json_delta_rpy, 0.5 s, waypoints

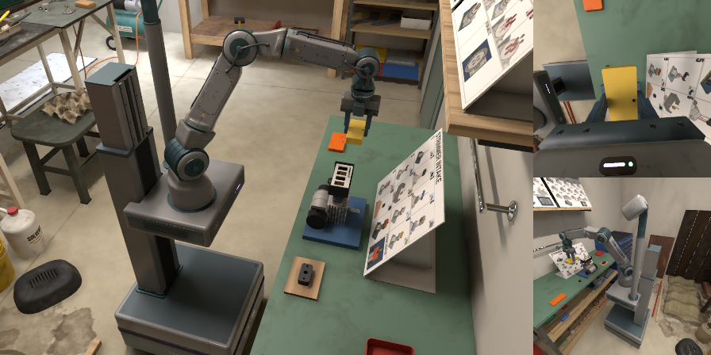R 551 203 243, 0 0 -100, 100 2 0, 50. Base. Camera 621 -967 987, -23 74 -63, 96 30 0

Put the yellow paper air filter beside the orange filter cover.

{"arm": {"position": {"x": 11.4, "y": 176.4, "z": -84.4}, "rotation": {"roll": 0.2, "pitch": -0.2, "yaw": 0.1}, "grip": 0.41}, "base": {"forward": -0.1, "left": 0.0, "turn_left": 0.0}}
